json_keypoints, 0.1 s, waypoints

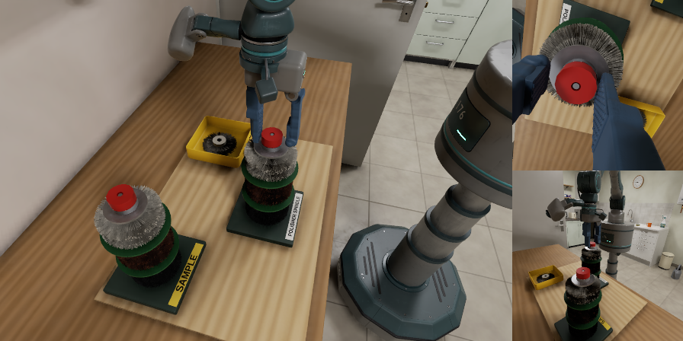R 637 224 1101, 0 0 -100, 99 -14 0, 46. Camera 604 626 1443, 7 -67 -74, -99 -11 1
{"arm": {"points": [636.4, 223.5, 1221.1, 604.3, 228.5, 1101.0, 669.6, 219.0, 1101.2]}}

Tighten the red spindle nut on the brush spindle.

{"arm": {"points": [633.0, 233.2, 1221.2, 603.2, 222.6, 1100.8, 665.3, 244.8, 1101.5]}}
